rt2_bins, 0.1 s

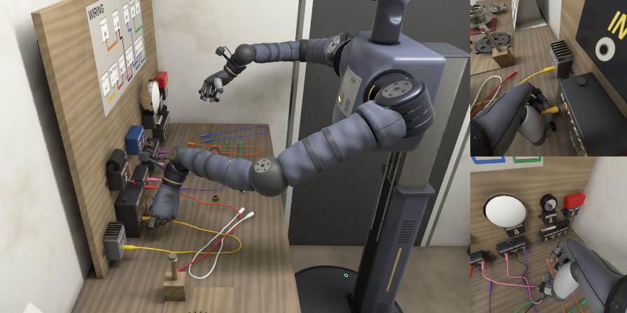R 522 -340 235, 27 47 -84, 69 -70 -17, 10, tips 18 29 107, 18 65 108, 6 43 75, -10 40 66, -21 39 60. L 687 104 41, 47 -23 -85, 2 -96 27, 0, tips 17 -35 106, 19 -56 107, 7 -45 63, -10 -43 56, -22 -41 51. Base. Camera 466 983 781, -3 -86 -51, -100 3 1

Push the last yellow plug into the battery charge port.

0 128 128 128 128 128 128 226 128 128 128 128 128 128 128 128 128 128 128 128 128 128 128 130 128 128 128 128 128 255 128 126 127 128 129 127 128 128 128 128 128 128 128 128 128 128 128 128
